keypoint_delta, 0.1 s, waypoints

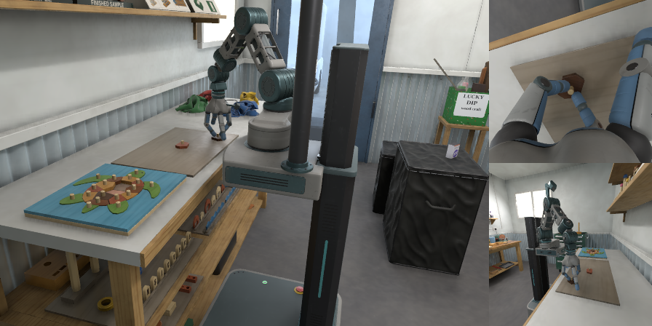R -104 470 1568, 0 100 0, -97 0 -26, 12, tips 0 -15 157, 124 0 138, 0 16 157, -124 0 138. Base. Camera 1309, 1 36 93, 100 -3 0

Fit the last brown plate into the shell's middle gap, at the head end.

R500500500491500497510500502t500507496i499500501m500490495r502500502 B500500500
